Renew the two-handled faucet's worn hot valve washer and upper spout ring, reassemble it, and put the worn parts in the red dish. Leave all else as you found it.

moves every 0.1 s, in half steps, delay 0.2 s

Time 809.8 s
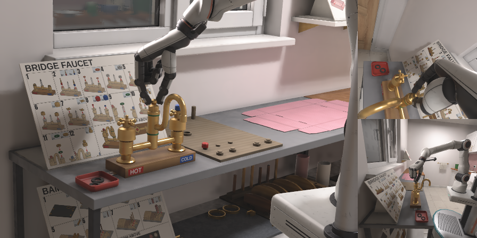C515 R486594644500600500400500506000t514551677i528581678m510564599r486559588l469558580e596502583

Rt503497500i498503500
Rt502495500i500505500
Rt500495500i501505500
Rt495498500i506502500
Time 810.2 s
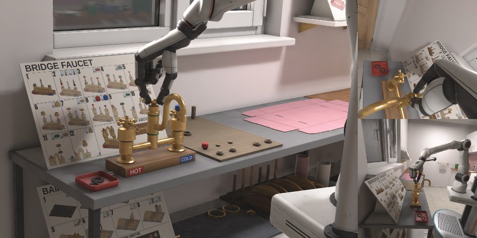C515 R486594644500600500400500506005t520548677i522584678m510564599r486559588l469558580e596502583

Rt488503500i511498500
Rt486507500i513494500
Rt491508500i509493500
Rt499509500i501491499
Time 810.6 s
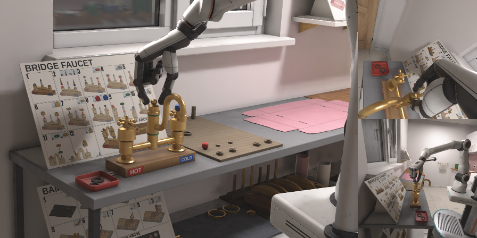C515 R486594644500600500400500506009t514545677i529586678m510564599r486559588l469558580e596502583

Rt508512499i495488497
Rt512514497i493485495
Rt513508499i495490497
Rt513508498
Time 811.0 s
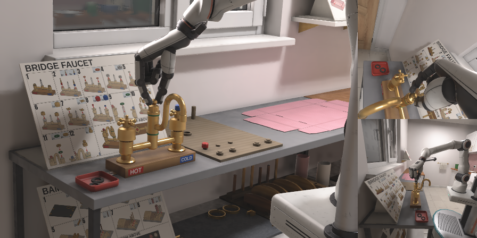C515 R486594644500600500400500506000t508556677i535577678m510564599r486559588l469558580e596502583

Rt513508498i496490496
Rt513509497i495490495
Rt514511496i495489494
Rt514512496i495488495
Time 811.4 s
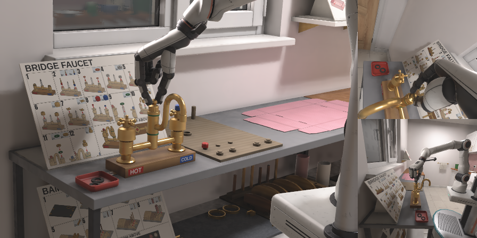C515 R486594644500600500400500506000t510554677i532578678m510564599r486559588l469558580e596502583

Rt514513496i496487495
Rt514514496i497487495
Rt513515495
Rt507497500i497502500
